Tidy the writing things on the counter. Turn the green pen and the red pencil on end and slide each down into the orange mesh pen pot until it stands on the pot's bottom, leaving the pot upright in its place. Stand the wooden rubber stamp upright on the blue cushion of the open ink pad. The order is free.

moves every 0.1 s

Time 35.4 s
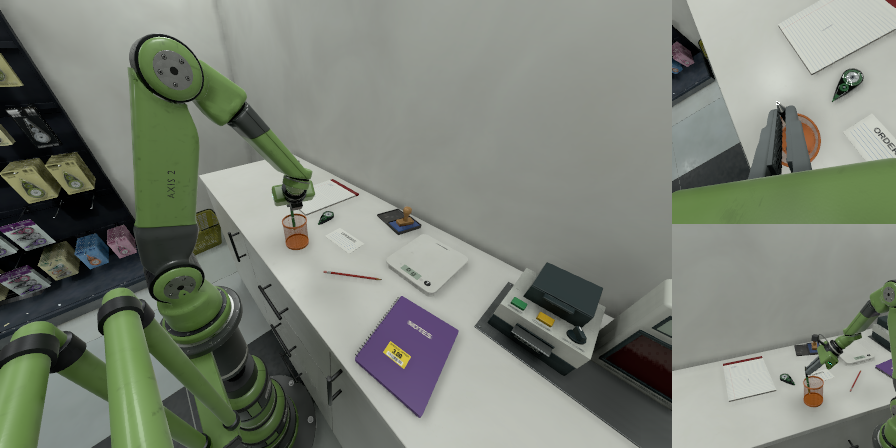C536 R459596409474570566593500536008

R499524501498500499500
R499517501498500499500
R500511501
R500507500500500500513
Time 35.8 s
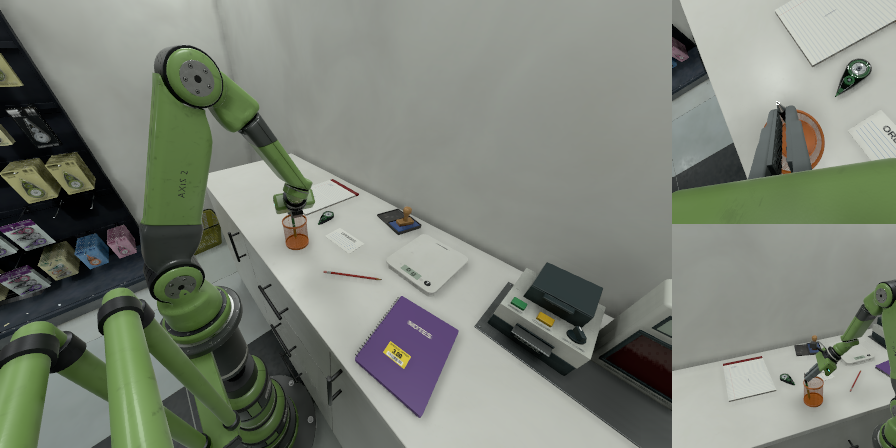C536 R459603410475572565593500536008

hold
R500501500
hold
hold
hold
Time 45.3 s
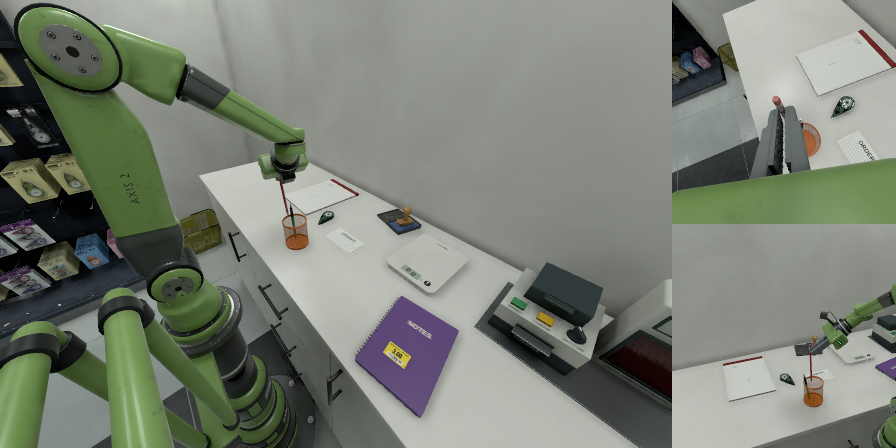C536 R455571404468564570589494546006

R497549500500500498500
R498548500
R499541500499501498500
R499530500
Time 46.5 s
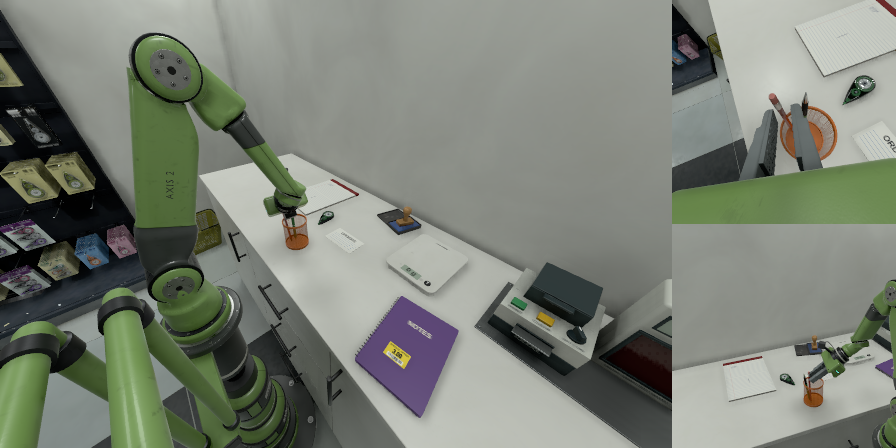C536 R453597404470565570589492545019

hold
R504484490
R508466481
R510454478
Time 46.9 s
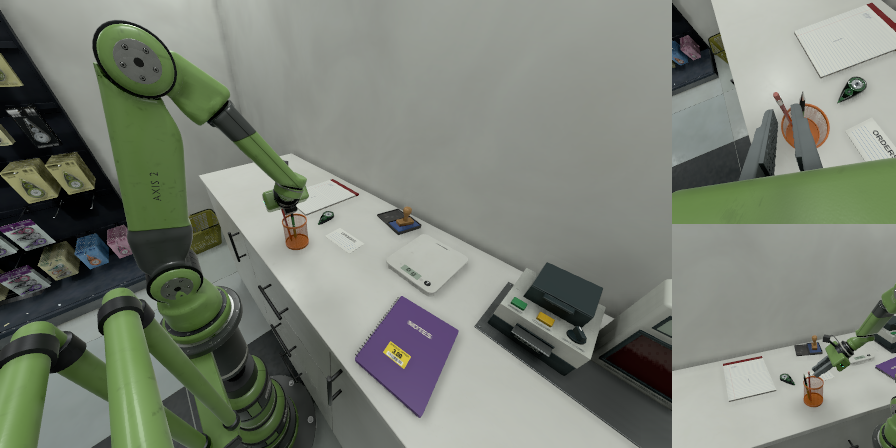C536 R455588399471565570589491545019

R509449479500499500540
R507449482500499500540
R506452486499500500540
R503470492499500500540
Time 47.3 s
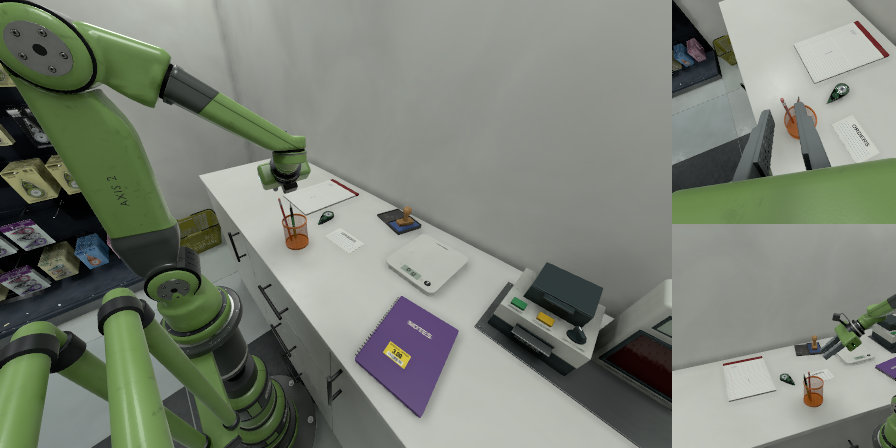C536 R458569393471565570589491545034

R501488497500500500540
R500498500501500501539
hold
R500500500500500500500
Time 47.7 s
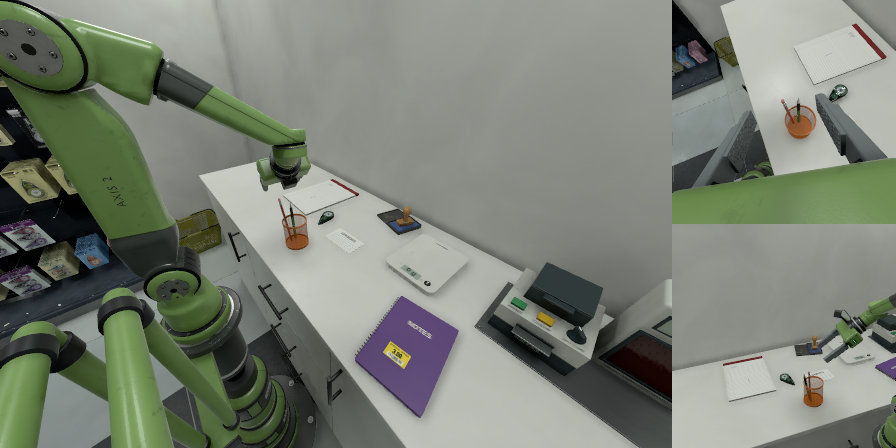C536 R458567392470565570589492545079

hold
hold
hold
hold
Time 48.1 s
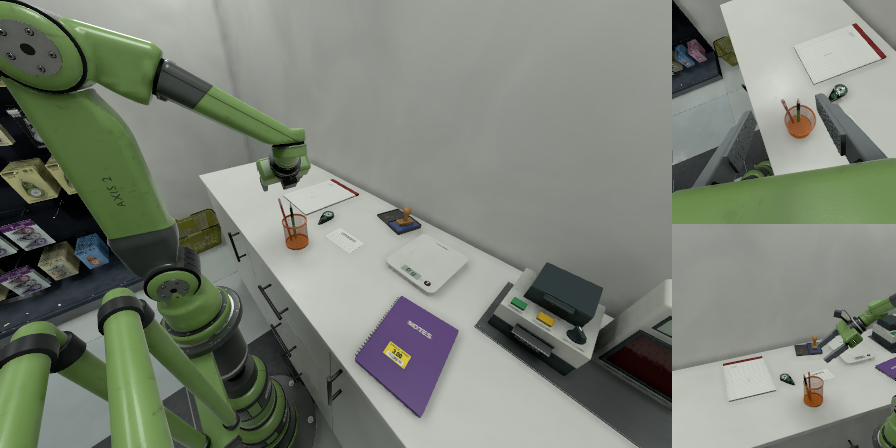C536 R458567392471565570589491545079

hold
hold
hold
hold
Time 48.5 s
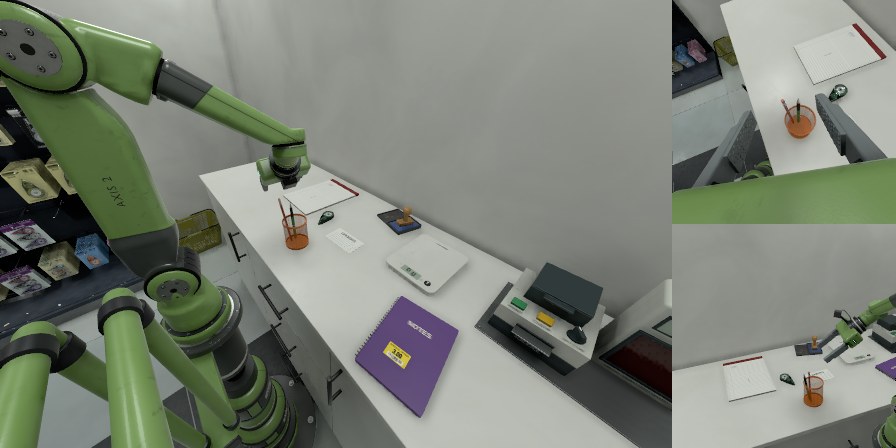C536 R458567392471565570589491545079

done
